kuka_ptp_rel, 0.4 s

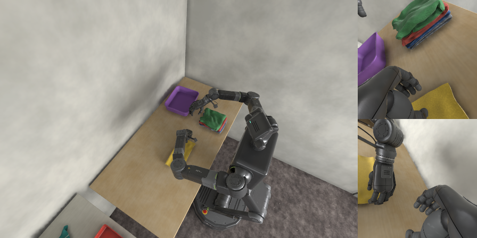R joints 34 65 -31 110 83 -56 -15, 458 -270 211, 12 12 -99, 70 70 17, 45, tips 15 17 124, 21 76 125, 4 76 125, -13 77 122, -27 79 109. L joints 71 7 -97 72 90 -44 -28, 438 -115 50, 0 5 -100, -5 100 5, 36, tips 14 -21 124, 21 -72 126, 4 -73 125, -12 -73 122, -27 -75 109. Torso joints 346. Base. Camera 122 613 1383, 29 -53 -80, -87 -49 0

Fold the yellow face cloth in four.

R: GRIP(44.8)
L: PTP_REL {A1 -3.80, A2 -1.42, A3 -0.27, A4 -3.98, A5 -0.76, A6 1.86, A7 -3.23}
L: GRIP(35.8)
